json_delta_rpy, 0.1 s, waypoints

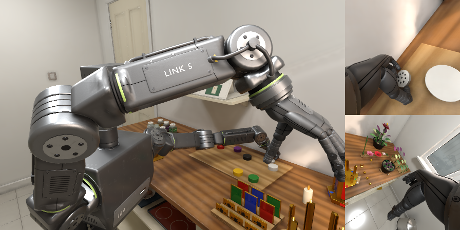R 566 -109 1300, 0 0 -100, 100 0 0, 81, tips 13 -10 103, 18 89 104, 3 90 105, -11 90 102, -24 88 86. L 505 723 868, -1 0 -100, -66 -76 1, 32, tips 13 -9 91, 13 -70 92, 5 -37 63, -9 -34 55, -18 -33 50. Base. Camera 530 -493 1491, -43 86 -29, 90 44 -5

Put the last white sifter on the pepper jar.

{"right": {"position": {"x": 1.3, "y": 1.8, "z": -0.7}}, "left": {"position": {"x": 0.6, "y": 1.2, "z": -3.7}, "rotation": {"roll": 0.0, "pitch": -0.3, "yaw": 0.4}, "grip": 0.40, "thumb": {"thumb_x": 0.0, "thumb_y": 0.2, "thumb_z": 0.1}, "middle": {"middle_x": 0.0, "middle_y": -0.1, "middle_z": 0.3}, "ring": {"ring_x": -0.4, "ring_y": 0.1, "ring_z": -0.5}, "little": {"little_x": 0.4, "little_y": 0.0, "little_z": -0.6}}, "base": {"forward": -0.2, "left": 0.1, "turn_left": 0.0}}
